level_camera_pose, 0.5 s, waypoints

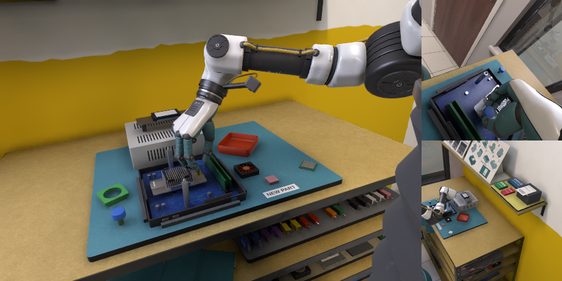R -47 287 507, 0 100 1, -75 1 -66, 17, tips 16 29 124, 24 62 125, 6 62 126, -10 42 56, -22 42 51. Base. Camera 356, -3 42 91, 100 7 0
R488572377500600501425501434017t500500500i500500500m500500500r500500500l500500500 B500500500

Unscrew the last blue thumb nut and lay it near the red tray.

R488572377500600500501500400003t498512497i500494499m500493497l501499501
